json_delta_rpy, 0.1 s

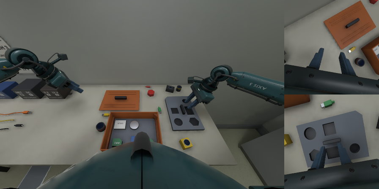R 439 -260 83, -1 30 -95, 100 2 0, 33. L 476 331 167, 30 -31 -90, -70 -71 1, 43. Base. Head 0 46. Camera 110 0 497, 70 0 -72, 0 -100 0

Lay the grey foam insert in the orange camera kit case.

{"right": {"position": {"x": -0.1, "y": -0.3, "z": -0.6}, "rotation": {"roll": 0.2, "pitch": 0.2, "yaw": 0.1}}}
